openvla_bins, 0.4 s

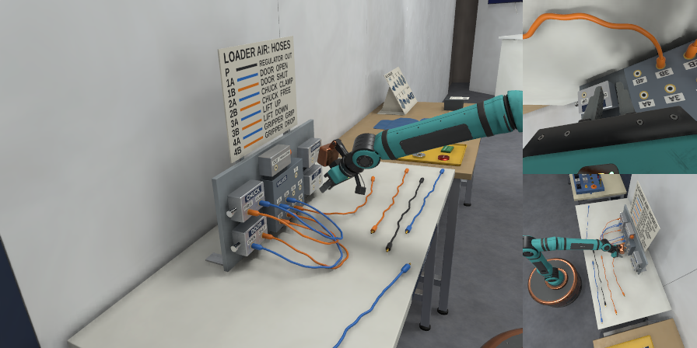R 220 45 1357, -41 50 76, -75 29 -59, 24. Camera 650, -8 -93 -36

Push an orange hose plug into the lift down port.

181 106 178 133 181 147 56
